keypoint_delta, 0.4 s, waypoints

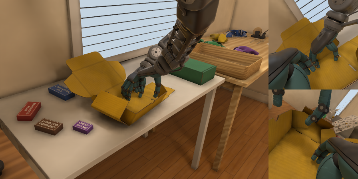R 21 506 914, -13 98 -12, -72 -18 -67, 63, tips 15 7 124, 21 85 125, 4 85 125, -13 86 122. L 74 423 812, -1 100 8, 78 6 -62, 57, tips 15 -11 124, 21 -83 125, 4 -83 125, -12 -84 122. Base. Camera 1271, 2 46 89, 100 -4 0

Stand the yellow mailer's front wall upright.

R500510500496499497502501503t500500500i500500500m500501500r500500500 L501499496500497491503504481t500500500i500500500m500500500r500500500 B500500500
